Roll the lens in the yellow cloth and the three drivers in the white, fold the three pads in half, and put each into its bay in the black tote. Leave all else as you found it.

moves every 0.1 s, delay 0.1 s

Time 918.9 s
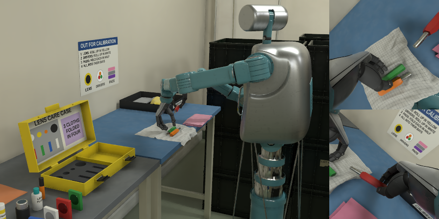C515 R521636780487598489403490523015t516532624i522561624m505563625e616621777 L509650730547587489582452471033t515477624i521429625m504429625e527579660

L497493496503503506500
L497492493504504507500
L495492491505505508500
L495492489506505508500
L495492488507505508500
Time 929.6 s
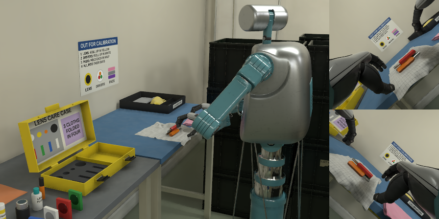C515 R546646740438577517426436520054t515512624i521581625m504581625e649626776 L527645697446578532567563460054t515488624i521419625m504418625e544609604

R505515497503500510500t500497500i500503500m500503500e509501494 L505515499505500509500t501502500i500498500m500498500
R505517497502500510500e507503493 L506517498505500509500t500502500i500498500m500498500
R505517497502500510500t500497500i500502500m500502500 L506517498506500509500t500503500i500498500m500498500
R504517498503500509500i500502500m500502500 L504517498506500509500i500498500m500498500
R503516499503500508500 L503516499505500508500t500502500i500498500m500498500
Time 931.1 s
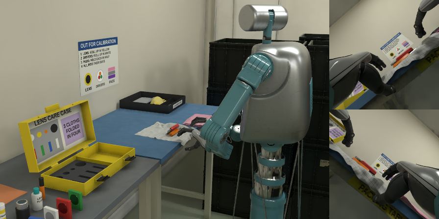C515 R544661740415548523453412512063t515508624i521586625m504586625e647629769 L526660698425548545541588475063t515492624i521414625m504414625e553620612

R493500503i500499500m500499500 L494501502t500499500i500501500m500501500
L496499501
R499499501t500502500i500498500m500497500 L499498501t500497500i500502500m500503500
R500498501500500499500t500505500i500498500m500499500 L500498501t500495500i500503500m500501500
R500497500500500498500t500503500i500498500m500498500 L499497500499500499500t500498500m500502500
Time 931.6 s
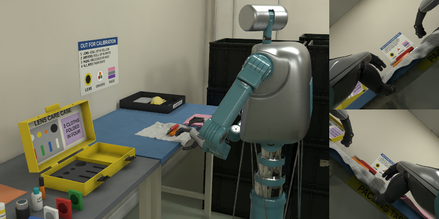C515 R541660742415547523454412513061t515509624i521584625m504584625e645629769 L524660699425547545541588476060t515491624i521416625m504416625e552620613

R500497500500500498500t500504500i500498500 L499497500499500498500t500497500i500502500
R500497500500500498500t501509500i500493500m500496500 L500497500499500498500t500492500i500506500m500504500
R500497500499500498500t500504500i500495500m500495500 L500497500499500498500t500496500i500504500m500505500
R500496500499500497500t500505500m500497500 L500496499498500498500t500495500i500504500m500502500
R501496500499500497500t500513498i500491499m500494499 L501496499498500497500t501487498i500509499m500505499
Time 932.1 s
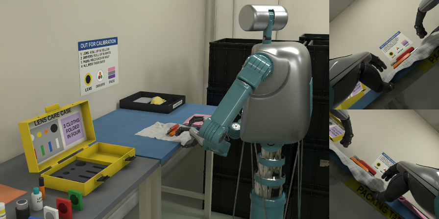C515 R541659742417551522451414513048t515516624i521578625m504580626e646629770 L524659699426551544544586474048t515484624i521421625m504420625e551619611

R501497499499500497500t500503500i500495500m500495500 L501496500499500497500t500497500i500505500m500505500
R501497499499500497500t500501500i500496500m500495500 L501497500498500497500t500499500i500503500m500505500
R501497500500500497500t500499500m500499500 L501497499498500497500t499501501i500502501m500504501
R501497500500500497500t501510498i500493499m500497499 L501498499498500497500t500501500i500500501m500502500
R501498500499500497500t500503500i500497500m500495500 L501498500499500498500t500494499i500504499m500502499
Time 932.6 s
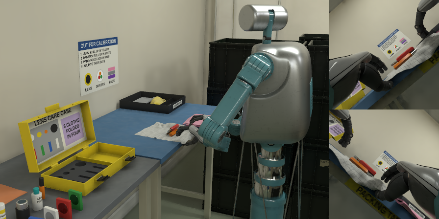C515 R542657741420556522446417514037t515522624i521572625m504574625e648628771 L524657698429556542548583471036t515479624i521428626m504426626e550617609

R501498500499500498500t500502500i500498500m500498500 L501498500499500498500t500499500i500503500m500503500
Rt500507499i500495499m500496499 Lt500497500i500504499m500502500
R500499500500500499500t500497501i500501500m499500500 L500499499t501492499i500507499m500504500
Rt500503500i500497500m500498500 Lt500501500i500501500m500501500
Rt499495501i500503501 Lt500495499i500503499m500503499
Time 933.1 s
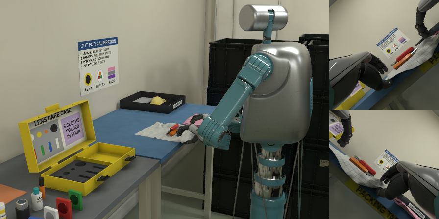C515 R542657741422559521443419515026t516528623i521567625m504570625e649628771 L524657698431559542550581470025t516472623i521434625m504430625e550616608

Lt499504501i500496501m500500501
Lm500500501
Lm500499500
hold
hold
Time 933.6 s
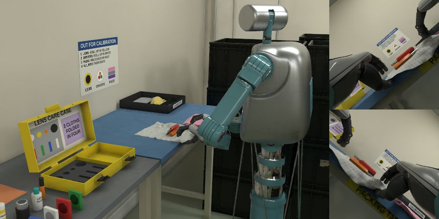C515 R542657741422559521443419515030t515525624i521569625m504569625e649628771 L524656698431559542550581470030t515476624i521431626m504431625e550616608

Rt500502500i500498500m500499500 L501500500500500499500t500498500i500502500m500502500
R501500499499500499500t500504499m499500500 L501500500499500499500t500495499i500503499m500501500
R501500499499500498500t500501500m500499500 L501500500499500499500t500497500i500503500m500501500
R501500500t500503501i500495500m500496501 L501500499499500498500t500496500i500505500m500505500
R501500500500500498500t500502501 L501501499499500498500
R502500499499500498500t500503500i500495500m500496500 L501500500499500498500t500496500i500505500
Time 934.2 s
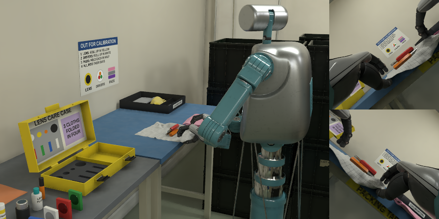C515 R543657741423560521442420516025t515527624i521566625m504567625e649628771 L525657698432561541552580469023t515472624i521434625m504433625e550616607

R502500499499500498500t500505500i500495500m500494500 L501500500499500498500t500496500i500505500m500505500
R501501500500500498500i500495500 L501500499499500498500i500505500
R501500500500500498500t500504500i500495500m500495500 L501500499499500498500t500496500i500504500m500505500e496497500
R501500499499500498500t500505500i500495500m500494500 L501500500499500499500t500496500i500505500m500505500
R501500499499500498500t500505500i500495500m500494500 L500500500499500499500t500496500i500505500m500505500
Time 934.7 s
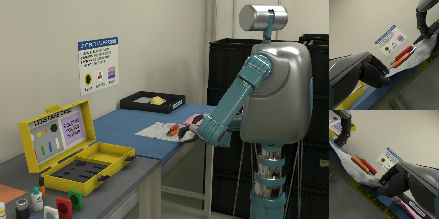C515 R543657741425564520439423516012t515533625i521558625m504560626e650628772 L526657698434564540555577467011t515467624i521442625m504440625e549615607

Rt500505500i500494500m500494500 L501500500499500499500t500496500i500506500m500505500
R501500500500500499500t500505500i500494500m500494500 L501500499499500499500t500496500i500506500m500505500
Rt500505500i500494499m500494500 Lt500496500i500506499m500505500
Rt500505500i500494499m500494500 Lt500496500i500506499m500505500
Rt500507499 Lt500495500m500505500
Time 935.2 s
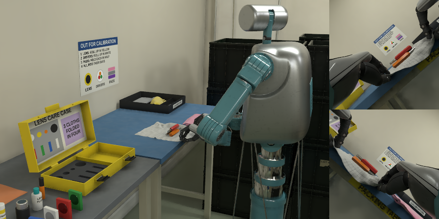C515 R544657741427565520437424517000t515538625i521552626m504551626e651628772 L526657697435565539556576466000t515462625i522449626m504448625e549615607

Rm500497498 Lt500493500m500504500
Rt501518493i498489495m501494496 Lt501490497i499506497m500503498
Rt503528488i497482492m501490494 Lt502479492i498514494m501507496
Rt504533485i497478490m501489494 Lt503469486i496520490m501511494
Lt503468485i495520490m501512494
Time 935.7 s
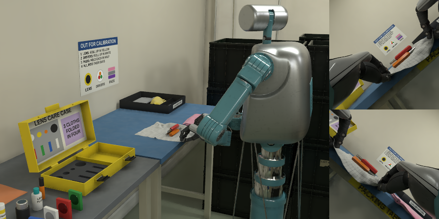C515 R544657741427565520437424517000t515539625i521551626m504549626e651628772 L526657697435566539556576466000t515460625i524451625m504451626e549615607

Li493518491
hold
Li496520490m502509495
hold
hold
hold
hold
hold
hold
Rt504533485
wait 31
R499498501499501498500 L499498501499500498500
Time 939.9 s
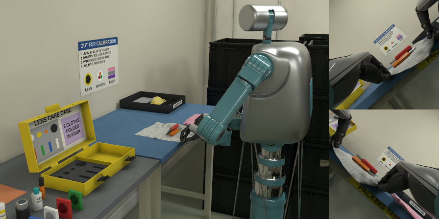C515 R544657741427565520437424517000t515539625i521550625m503547625e651628772 L526657697435566539556576466000t514459625i522451625m503453625e549615607

R498495501499501496500 L498495501498499497500
R497492501499501495500 L496492501498498496500
R497491502499502495500 L495491501497498495500
R496490503498502494500 L494490502497499494500
R495490502498501493500 L494489502497499494500
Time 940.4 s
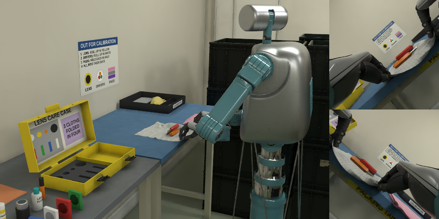C515 R543654741432570520432429520000t515539625i521550626m503547625e650628772 L525654698439571535561571465000t514459625i522451625m503453625e547614606

R495490502498501492500 L494490502496499494500
R495490503498501493500 L495491502496499493500
R494491503497501493500 L494491502496499493500
R494493503497500493500 L493492502496500493500
R493493504498500493500 L492493503496500494500
